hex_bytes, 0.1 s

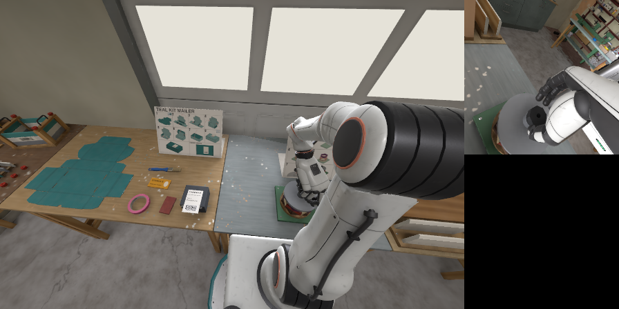R 330 640 332, 0 100 -1, 41 -1 -91, 59, tips 22 23 177, 34 104 178, 9 104 178, -14 57 93, -30 55 84. Base. Camera 799, 0 76 65, 100 0 0

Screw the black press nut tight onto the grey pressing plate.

8057D28047FF7FE77EA1B7EC7F08018007B38008007B9800800800800800800800800800800
